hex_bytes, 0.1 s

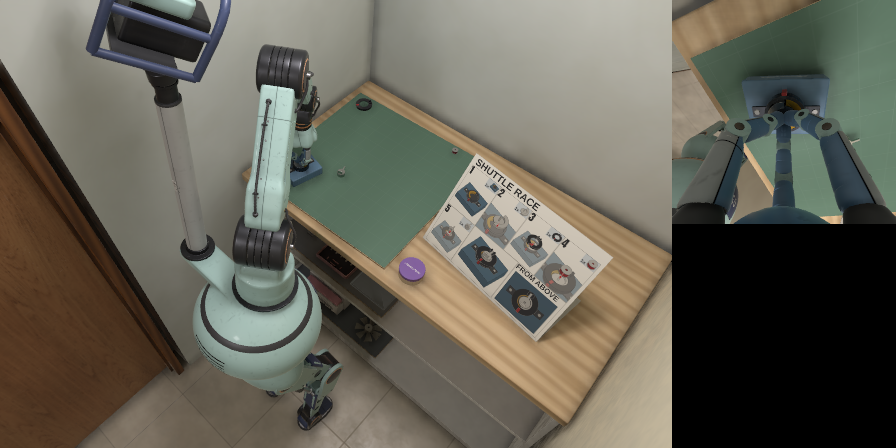R -111 1210 1127, -7 100 0, 100 7 1, 0, tips 0 -8 146, 7 3 146, -7 4 146. Base. Camera 1281, 0 81 59, 100 0 0

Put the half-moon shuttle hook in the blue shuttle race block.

80A7FF80C7D27E6800FFF800800800800800800800800800800800800
